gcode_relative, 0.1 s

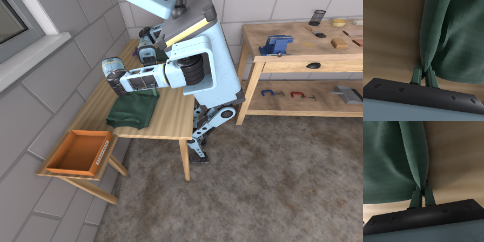R 311 -3 819, 2 14 -99, -6 -99 -14, 8. L 538 -20 819, 1 13 -99, 7 99 13, 11. Base. Camera 42 783 1481, 9 -63 -77, -100 -5 -8

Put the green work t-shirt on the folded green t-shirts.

T1 G91 G1 X0.3 Y1.0 Z8.0 A-0.6 B0.1 C0.0 S5.5
T2 G91 G1 X0.3 Y0.2 Z7.5 A-0.6 B0.1 C0.0 S5.7
